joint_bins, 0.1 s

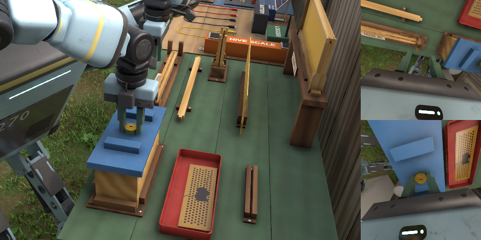R joints 168 -6 -114 99 -41 63 148, 363 88 149, 0 0 -100, 92 40 0, 29. L joints 149 78 -75 143 -50 109 -82, 262 307 205, 0 -1 -100, 42 -91 1, 44. Torso joints 358. Base. Camera 855 -493 698, -43 70 -57, 82 57 8

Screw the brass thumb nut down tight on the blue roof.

128 128 128 129 128 128 128 100 128 128 128 128 128 128 128 103 128 128 128 128
